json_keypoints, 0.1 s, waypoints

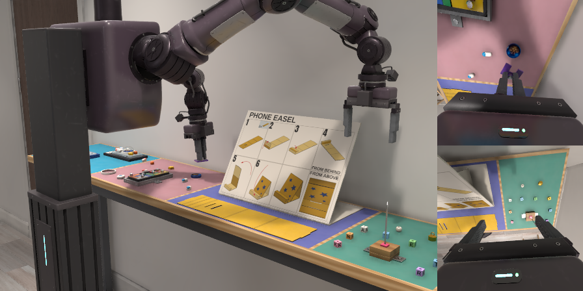R 446 -548 1059, 0 0 -100, 0 -100 0, 110. L 507 138 887, 1 -11 -99, 100 6 1, 10. Base. Camera -667 -1124 1285, 69 69 -20, 71 -71 -1
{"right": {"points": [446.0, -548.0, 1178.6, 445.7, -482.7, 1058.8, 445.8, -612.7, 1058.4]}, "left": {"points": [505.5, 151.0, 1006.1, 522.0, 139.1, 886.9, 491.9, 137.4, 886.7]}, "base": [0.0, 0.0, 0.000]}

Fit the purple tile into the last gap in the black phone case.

{"right": {"points": [446.5, -548.5, 1178.3, 446.3, -483.3, 1058.4, 446.3, -613.3, 1058.3]}, "left": {"points": [471.0, 198.2, 1006.1, 468.5, 181.7, 886.8, 455.0, 196.5, 886.7]}, "base": [0.1, -0.2, 0.000]}
